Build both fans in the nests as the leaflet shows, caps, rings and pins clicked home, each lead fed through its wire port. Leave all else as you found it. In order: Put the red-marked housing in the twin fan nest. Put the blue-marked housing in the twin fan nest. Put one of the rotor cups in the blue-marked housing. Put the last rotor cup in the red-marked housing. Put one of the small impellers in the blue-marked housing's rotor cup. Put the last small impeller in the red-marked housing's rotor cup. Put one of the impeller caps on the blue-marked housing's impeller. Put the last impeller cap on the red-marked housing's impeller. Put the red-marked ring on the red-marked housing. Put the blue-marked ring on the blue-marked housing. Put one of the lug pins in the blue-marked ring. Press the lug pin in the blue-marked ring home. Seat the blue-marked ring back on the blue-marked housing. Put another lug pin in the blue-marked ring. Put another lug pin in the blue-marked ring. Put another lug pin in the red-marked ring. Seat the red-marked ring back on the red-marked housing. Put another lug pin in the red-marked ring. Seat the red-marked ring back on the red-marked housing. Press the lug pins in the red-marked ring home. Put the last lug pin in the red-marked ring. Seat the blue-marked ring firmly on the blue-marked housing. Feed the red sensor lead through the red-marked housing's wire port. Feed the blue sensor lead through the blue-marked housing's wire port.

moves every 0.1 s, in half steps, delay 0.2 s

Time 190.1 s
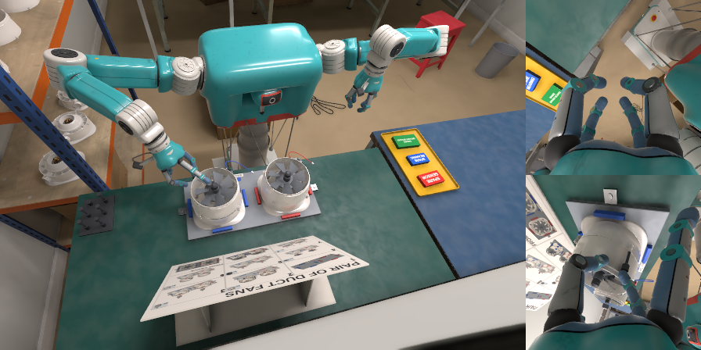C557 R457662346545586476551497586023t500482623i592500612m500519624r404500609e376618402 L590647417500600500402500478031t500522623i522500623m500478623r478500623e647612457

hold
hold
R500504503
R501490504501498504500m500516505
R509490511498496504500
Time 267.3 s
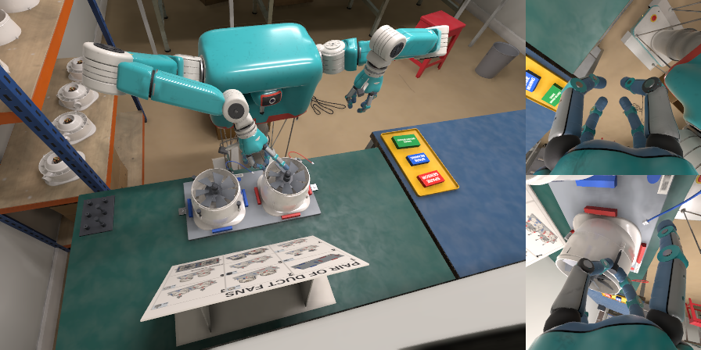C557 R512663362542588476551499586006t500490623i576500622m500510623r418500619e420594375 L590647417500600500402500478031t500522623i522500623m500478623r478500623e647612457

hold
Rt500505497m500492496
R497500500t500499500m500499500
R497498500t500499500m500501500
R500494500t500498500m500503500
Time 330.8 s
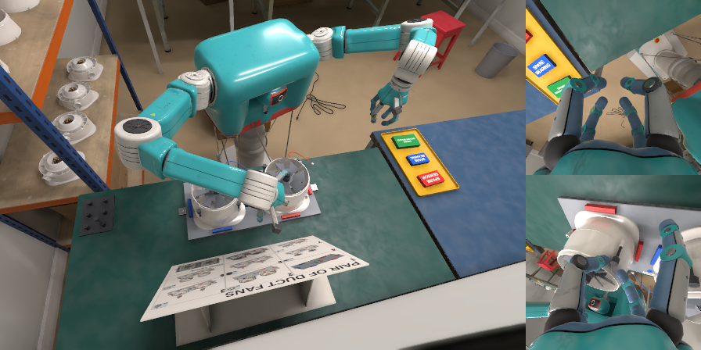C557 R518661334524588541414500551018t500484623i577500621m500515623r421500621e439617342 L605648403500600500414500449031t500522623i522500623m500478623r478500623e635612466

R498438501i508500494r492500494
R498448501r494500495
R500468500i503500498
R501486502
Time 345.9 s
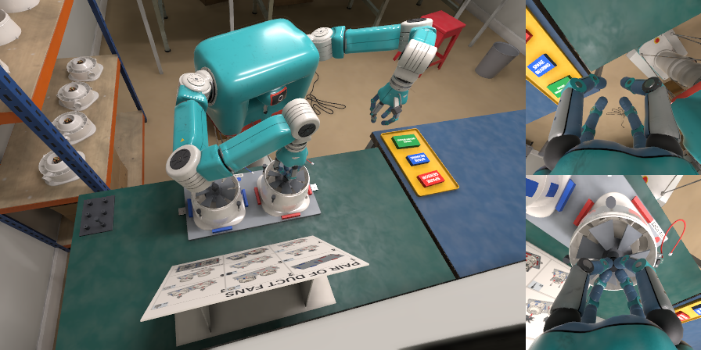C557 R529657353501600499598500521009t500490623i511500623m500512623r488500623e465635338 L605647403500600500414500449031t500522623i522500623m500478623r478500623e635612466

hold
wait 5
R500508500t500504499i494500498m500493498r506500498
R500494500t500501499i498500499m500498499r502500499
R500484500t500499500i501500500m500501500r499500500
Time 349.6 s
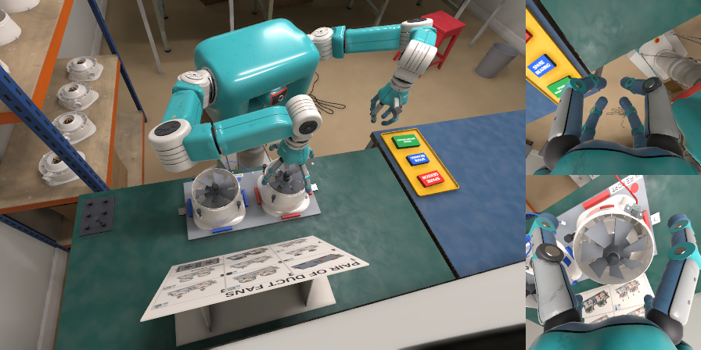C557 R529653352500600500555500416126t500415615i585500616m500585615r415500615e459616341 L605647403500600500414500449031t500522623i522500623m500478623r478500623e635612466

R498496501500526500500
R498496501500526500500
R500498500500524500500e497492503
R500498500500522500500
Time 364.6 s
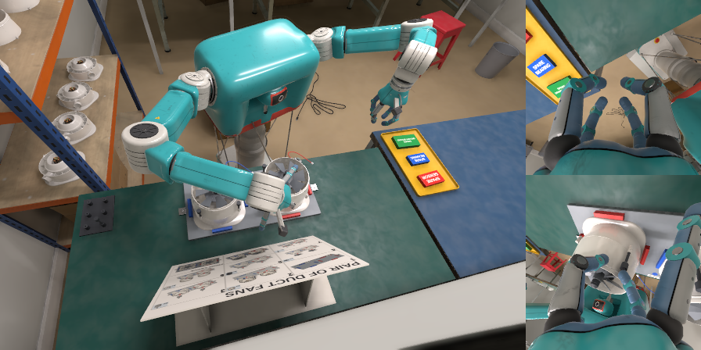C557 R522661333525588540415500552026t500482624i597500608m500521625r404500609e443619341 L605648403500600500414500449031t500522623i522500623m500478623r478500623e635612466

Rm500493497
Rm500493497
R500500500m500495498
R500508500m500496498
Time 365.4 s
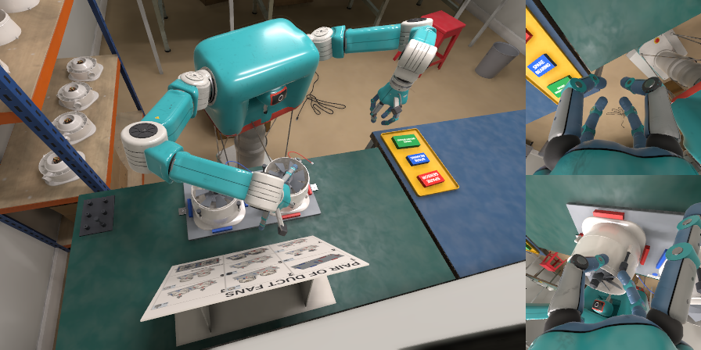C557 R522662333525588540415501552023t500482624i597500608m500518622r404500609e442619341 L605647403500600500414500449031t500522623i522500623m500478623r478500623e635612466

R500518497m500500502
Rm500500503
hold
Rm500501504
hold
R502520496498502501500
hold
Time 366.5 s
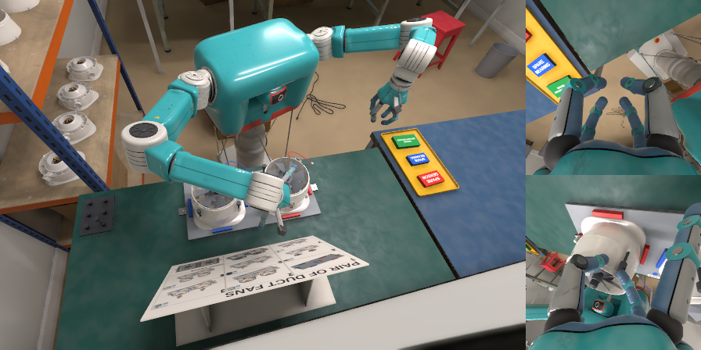C557 R522662333525588540415500553021t500482623i597500608m500516622r404500609e443619341 L605647404500600500414500449031t500522623i522500623m500478623r478500623e635612466

Rm500505504
hold
Rm500506504
Rm500507504
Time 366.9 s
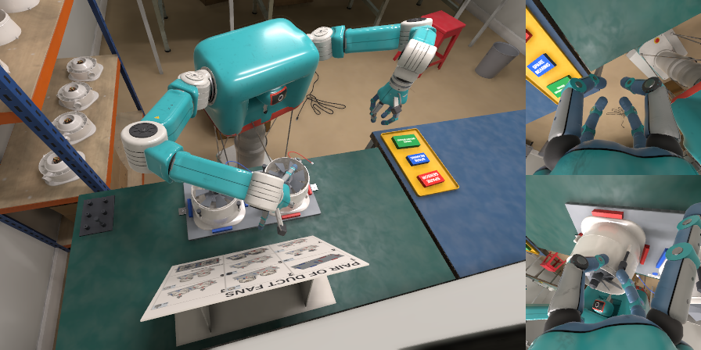C557 R522662333525588540415500553020t500482623i597500608m500515623r404500609e442619341 L605647404500600500414500449031t500522623i522500623m500478623r478500623e635612466

hold
Rm500508504
hold
R502518499m500509504
R502510499
R502504499m500509504
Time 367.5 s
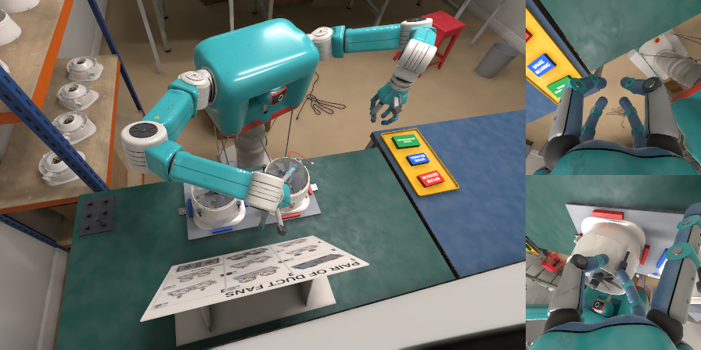C557 R522662333525588540415500553020t500482623i597500608m500516623r404500609e442619341 L605647404500600500414500449031t500522623i522500623m500478623r478500623e635612466

R500496500
R498494501m500508503e500490503
hold
Rm500504501
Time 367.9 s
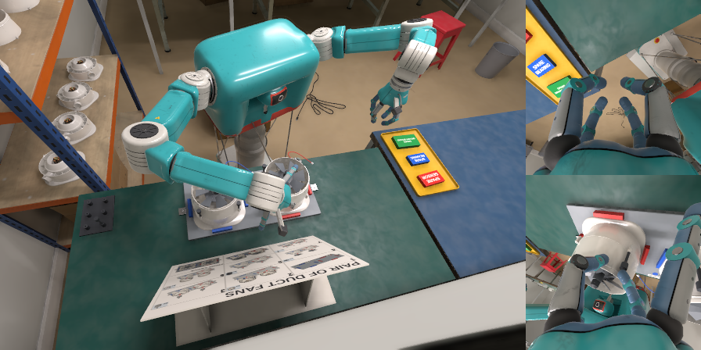C557 R522661333525588540415500553023t500482623i597500608m500518624r404500609e443619341 L605648403500600500414500449031t500522623i522500623m500478623r478500623e635612466

Rm500497498
Rm500494497
R499488498t500499500
R494472492
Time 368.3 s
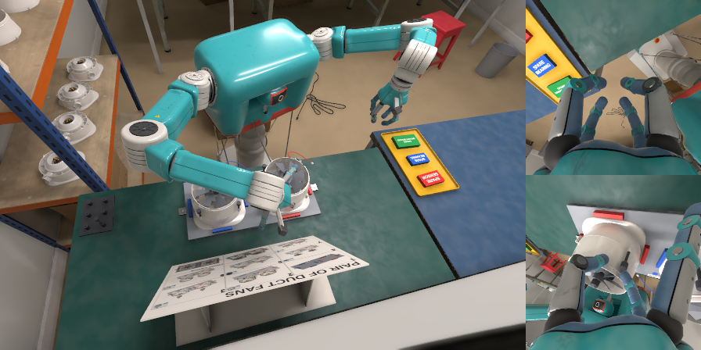C557 R522661333525588540415500553028t500482624i597500608m500523625r404500609e443618341 L605647403500600500414500449031t500522623i522500623m500478623r478500623e635612466

R482464484
R463466476500498500500
R441476468497494500500
R417486462496490501500
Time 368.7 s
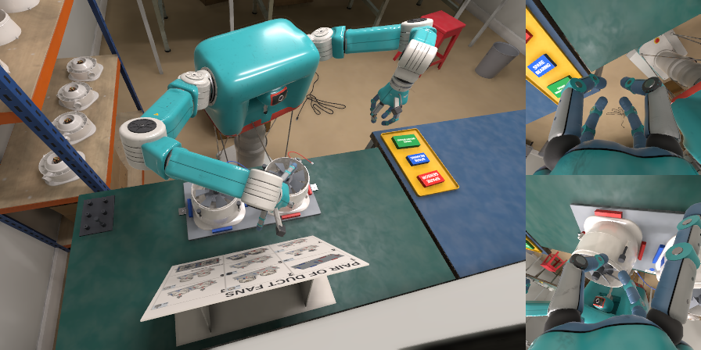C557 R519655330525588540415500553025t500481624i597500608m500519624r404500609e442617342 L605647403500600500414500449031t500522623i522500623m500478623r478500623e635612466

R403494460496484501500
R397500463493476501500
R399502468490470500500
R404504475491468502500
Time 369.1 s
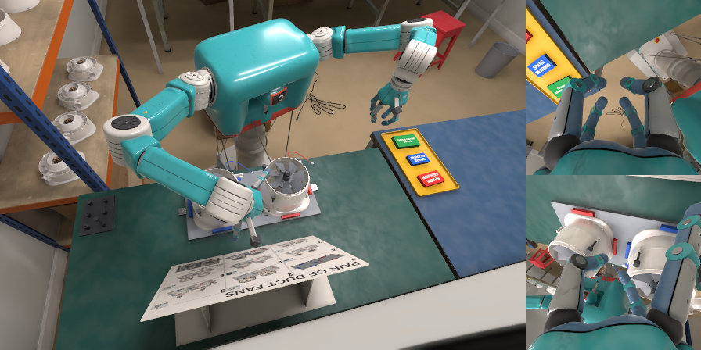C557 R500653322521590539410502544025t500481624i597500608m500519624r404500609e433617343 L605647403500600500414500449031t500522623i522500623m500478623r478500623e635612466

R411504480491466502500e466496515
R414506483491466502500
R416506486493466504500
R416508489494464502500
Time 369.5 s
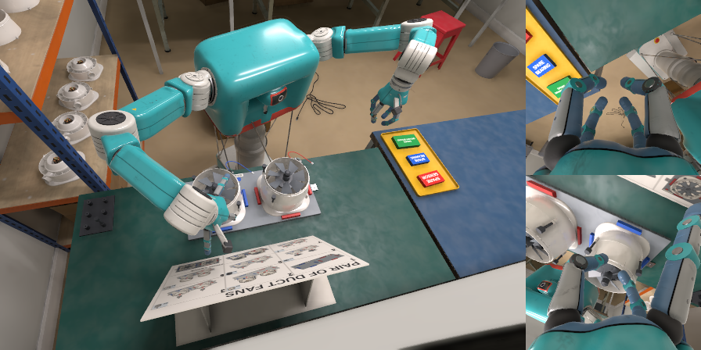C557 R479655316511592537402503520025t500481624i597500608m500519624r404500609e424617347 L605648403500600500414500449031t500522623i522500623m500478623r478500623e635612466

R416508491496464501500
R414508493495464504500
R415510494495464504500
R415510497498464504500
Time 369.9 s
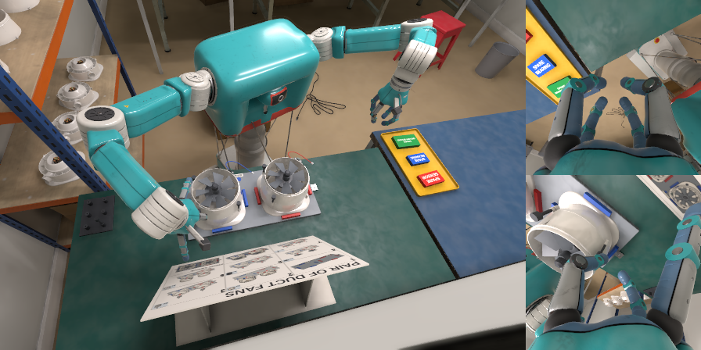C557 R463657314501594535400502497025t500481624i597500608m500519624r404500609e416618350 L605647403500600500414500449031t500522623i522500623m500478623r478500623e635612466

R415510500500464503500
R414510503501464504500
R414510503501466504500
R416512504501466504500
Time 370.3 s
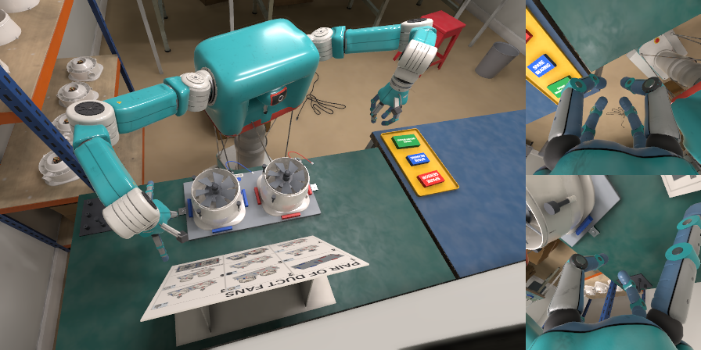C557 R441660313488594532406500466025t500481624i597500608m500519624r404500609e408619355 L605647403500600500414500449031t500522623i522500623m500478623r478500623e635612466

R414512508504464505500
R415512510504464505500
R416514511505466506500
R416514514507466505500
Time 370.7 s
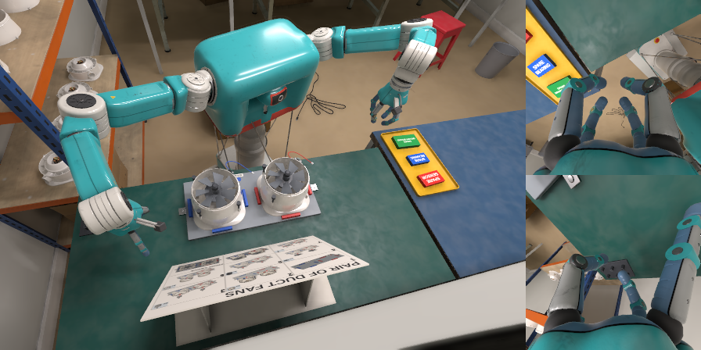C557 R422663314477593529418498442025t500481624i597500608m500519624r404500609e401619362 L605647403500600500414500449031t500522623i522500623m500478623r478500623e635612466

R417516516507466505500
R421520518508466506500
R436520516507472505500
R456518513505480503500
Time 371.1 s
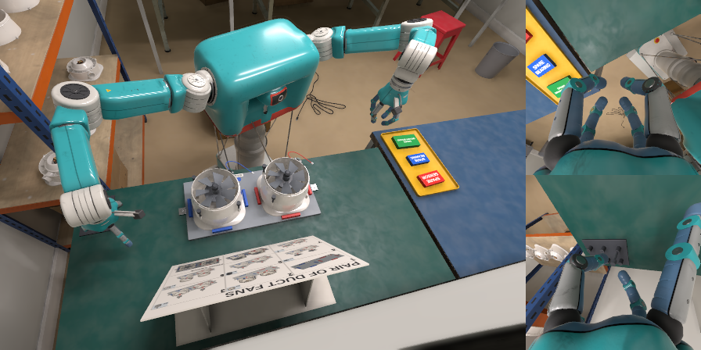C557 R403667317466590526436498423025t500481624i597500608m500519624r404500609e394619370 L605647403500600500414500449031t500522623i522500623m500478623r478500623e635612466

R476514509504488502500
R491506505
hold
hold
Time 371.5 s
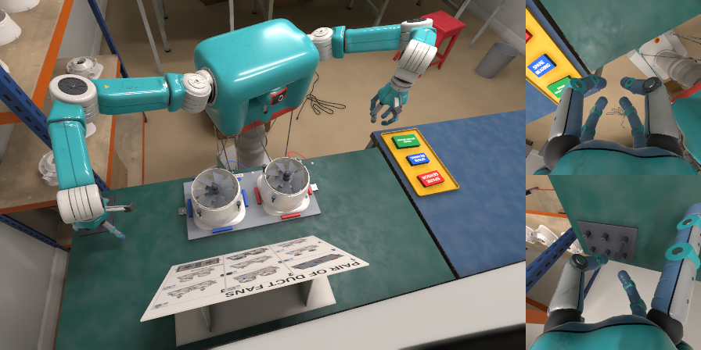C557 R395671320461588525447500415025t500481624i597500608m500519624r404500609e391618374 L605647403500600500414500449031t500522623i522500623m500478623r478500623e635612466

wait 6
R500496500
hold
hold
R498498501
hold
R498500501
R497510503
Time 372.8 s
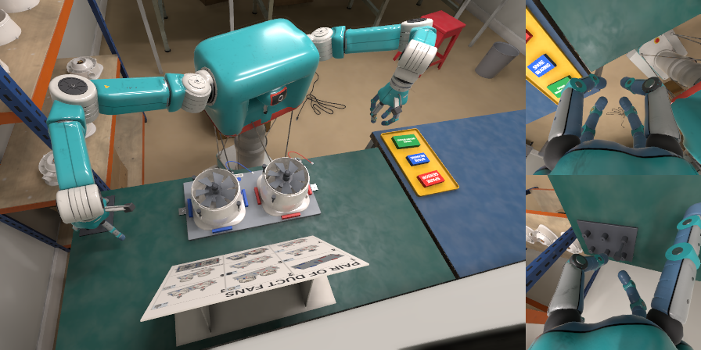C557 R395671320461589525447500415025t500481624i597500608m500519624r404500609e391618374 L605647403500600500414500449031t500522623i522500623m500478623r478500623e635612466

R495520504
R497524503
R498522501
R498512501
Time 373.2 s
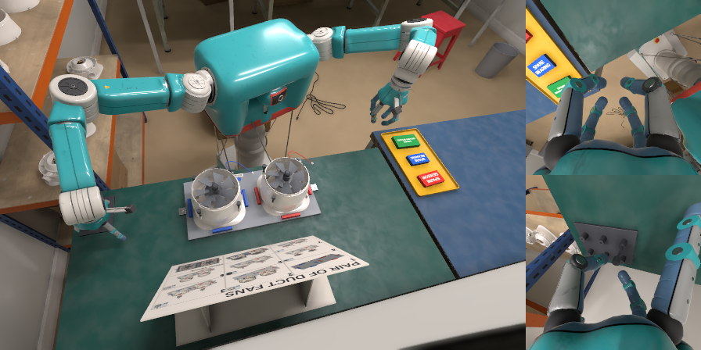C557 R394674320461589525447500415025t500481624i597500608m500519624r404500609e391618374 L605647403500600500414500449031t500522623i522500623m500478623r478500623e635612466

hold
R500498503
hold
hold
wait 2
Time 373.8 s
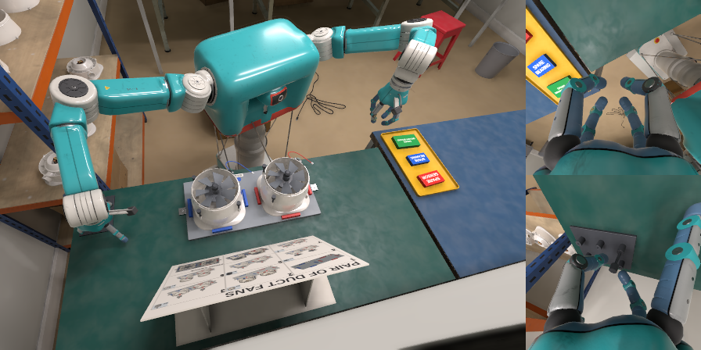C557 R394677320461588525447500415025t500481624i597500608m500519624r404500609e391618374 L605647403500600500414500449031t500522623i522500623m500478623r478500623e635612466

Rt500506500m500494500
hold
Rt500506500m500494500
Rt500506499m500493499
Rt500506499m500494499
Rt500506500m500494500
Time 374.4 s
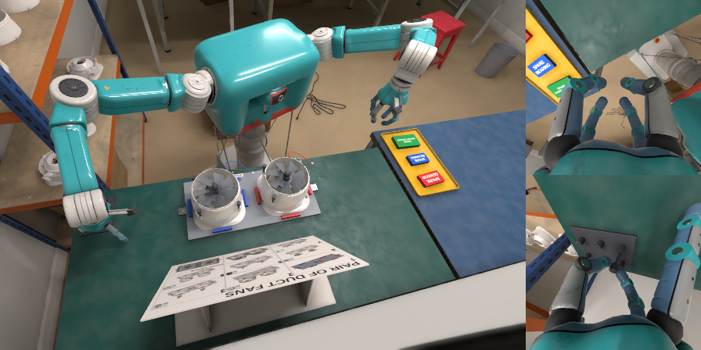C557 R394677320461588525447500415013t500487624i597500608m500513624r404500609e391618374 L605647403500600500414500449031t500522623i522500623m500478623r478500623e635612466

Rt500503498m500494497
Rt500506496i497500502m500488493r503500502
Rt500509493i494500505m500483489r505500504
Rt500510494m500485491r505500504
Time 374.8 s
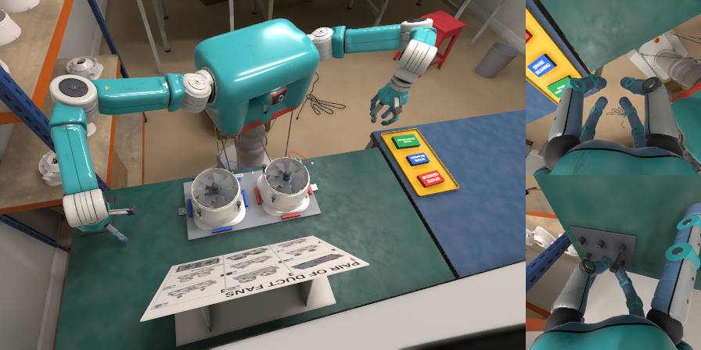C557 R394677320461588525447500415008t500490624i597500608m500511624r404500609e391618374 L605647403500600500414500449031t500522623i522500623m500478623r478500623e635612466

R498490501t500511494i495500504r505500504
R500478500i495500504r505500504
R500464500i495500504r506500504
R500454500i494500504r506500504
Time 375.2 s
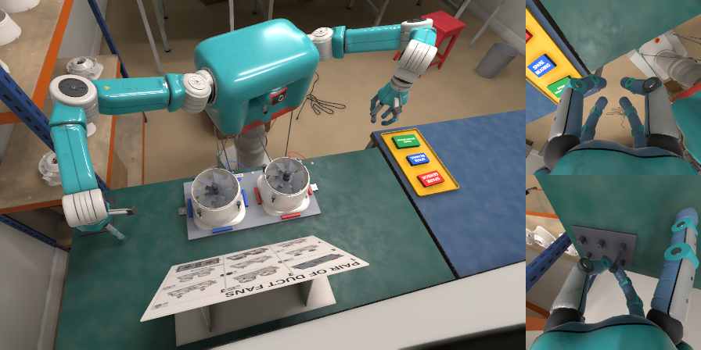C557 R394676320461588525447500415007t500490623i590500613m500510623r410500613e391618374 L605647403500600500414500449031t500522623i522500623m500478623r478500623e635612466

R498448501i494500504r506500504
R498446501i497500502r506500503
R509452498497498497500i496500502r506500503
R523464494493498488500
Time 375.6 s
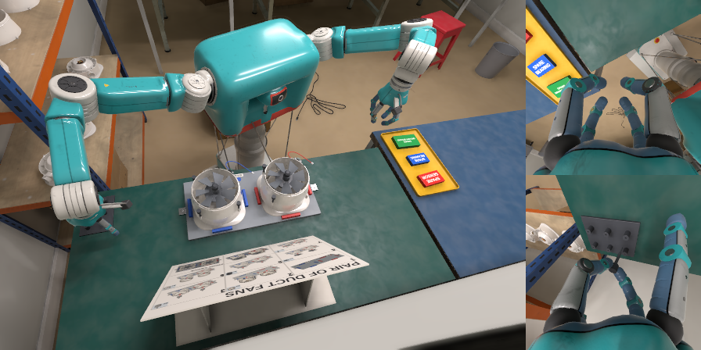C557 R394666320461589525447500415007t500490623i584500618m500510623r416500618e391617375 L605647403500600500414500449031t500522623i522500623m500478623r478500623e635612466

R547470488488500482500i498500501r505500502
R573474479488500479500i497500501r504500502
R595478477488500479500
R603482478489500480500
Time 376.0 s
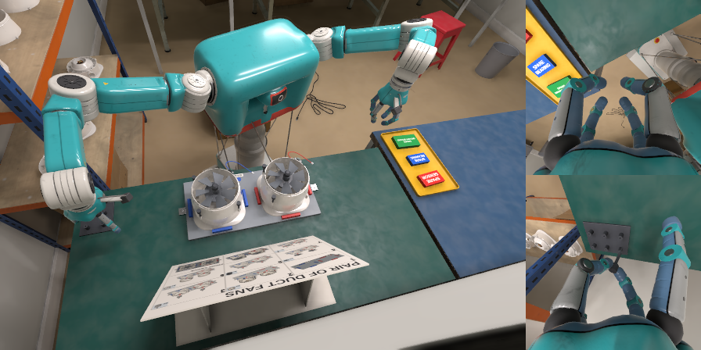C557 R402659318470594518447500415007t500490623i581500620m500510623r423500621e391617375 L605647403500600500414500449031t500522623i522500623m500478623r478500623e635612466

R607484482489500483500i496500502
R607488485491500486500
R608490487494500487500e537496462
R608492490493500488500
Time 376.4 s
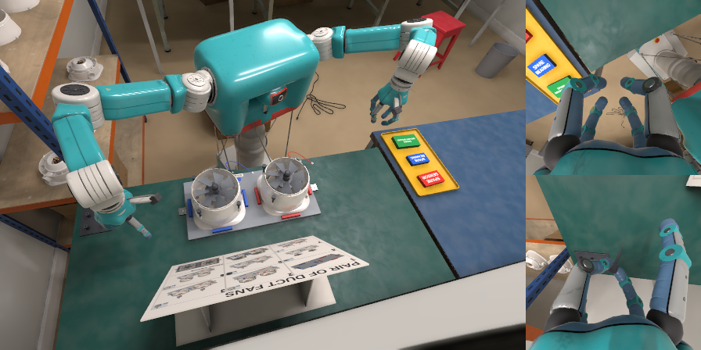C557 R426655312483598510448499415007t500490623i577500621m500510623r425500622e396617368 L605647403500600500414500449031t500522623i522500623m500478623r478500623e635612466

R610492496494500489500
R607496498495500491500
R608494500495500491500
R609494504496500493500
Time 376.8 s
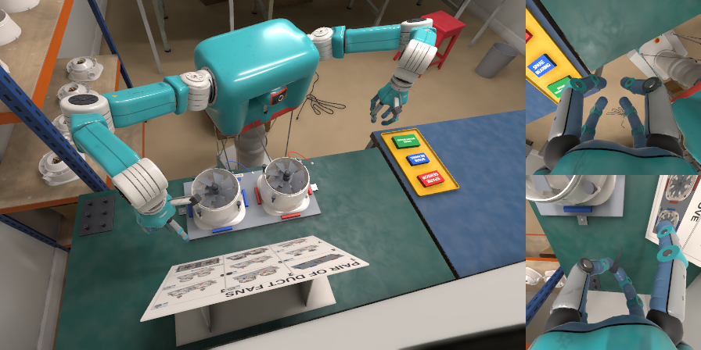C557 R450654310490599506448500415007t500490623i575500622m500510623r425500622e405617359 L605647403500600500414500449031t500522623i522500623m500478623r478500623e635612466

R609496507498500494500
R608498510498500494500e567494466
R609498514e573492469
R609496517e580494471
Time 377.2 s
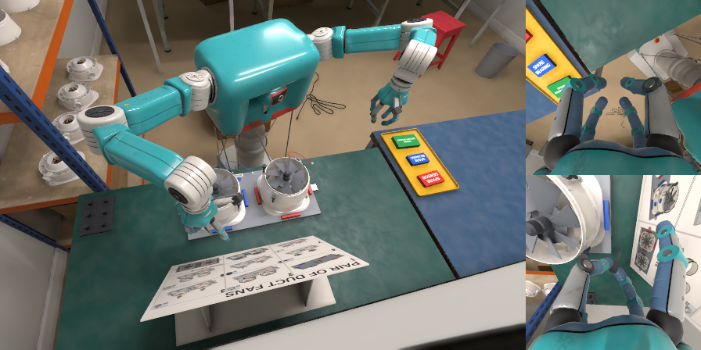C557 R475654310495600503448500415007t500490623i575500622m500510623r425500622e418617350 L605648403500600500414500449031t500522623i522500623m500478623r478500623e635612466

R609498520500500500500e585496475
R607500524501500502500
R605500531503500503500
R605500533502500506500
